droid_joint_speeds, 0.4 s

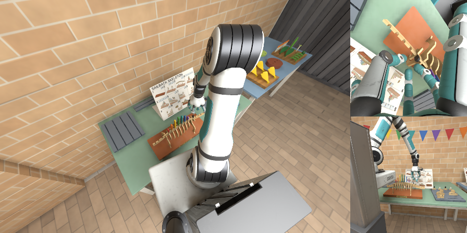R joints 27 22 124 -2 35 -119, 438 -198 199, -2 -1 -100, -5 100 -1, 23, tips 0 -20 146, 108 -35 134, 11 16 146, -11 15 146, -112 -36 129. Torso joints 759. Base. Camera 6 157 913, 51 -23 -83, -41 -91 0

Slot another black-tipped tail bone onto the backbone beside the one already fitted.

[0.25, 0.53, -0.85, 0.07, 0.31, 1.11, 0.86, 0.000, 0.000, 0.000, 0.000, 0.000, 0.000, 0.000, 0.000, 0.000, 0.000, 0.000, 0.000, 0.000, 0.000, 0.000, 0.000, 0.000, 0.000, 0.000]
